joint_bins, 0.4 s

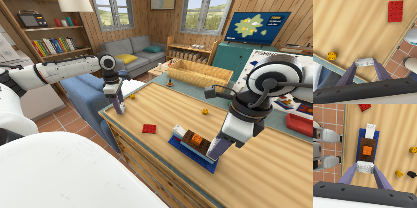R joints 111 15 -100 100 -71 82 -6, 398 -12 91, 0 0 -100, 100 -4 0, 63. L joints 100 89 -99 108 91 -91 -33, 367 470 30, 0 0 -100, -80 -61 0, 63. Torso joints 275. Base. Camera 138 50 432, 61 45 -65, 59 -80 0

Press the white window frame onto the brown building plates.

128 128 128 128 128 128 128 147 128 128 128 128 128 128 128 94 128 128 128 128
